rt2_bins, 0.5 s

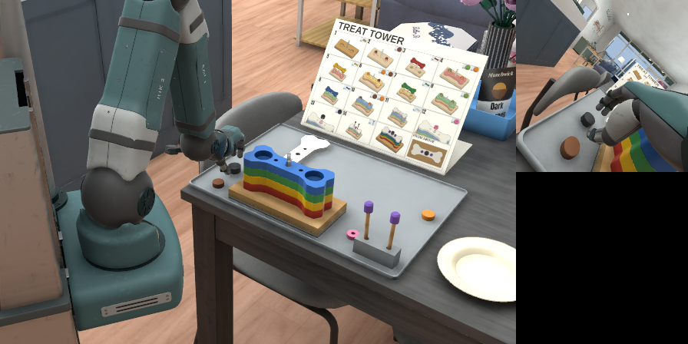R 365 340 53, 26 27 -93, 64 67 37, 38, tips 16 20 124, 24 74 125, 6 73 125. Base. Camera -29 -864 834, 30 79 -54, 94 -35 2

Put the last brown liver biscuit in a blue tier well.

0 110 119 126 96 157 130 154 128 128 128 128 128 128 128 128 128 128 128 128
